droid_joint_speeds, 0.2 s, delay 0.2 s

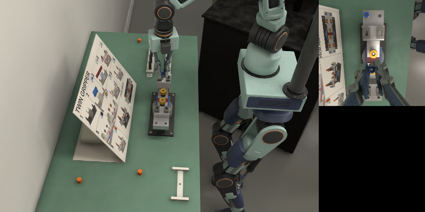R joints -49 13 -38 119 10 52 80, 409 97 208, 0 0 -100, -96 -27 0, 13. Torso joints 417. Base. Camera 360 1154 1144, 4 -69 -73, -100 -7 1

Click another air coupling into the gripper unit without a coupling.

[-0.19, 0.32, 0.22, -0.30, 0.16, 0.00, 0.36, 0.95, 0.000, 0.000, 0.000, 0.00]
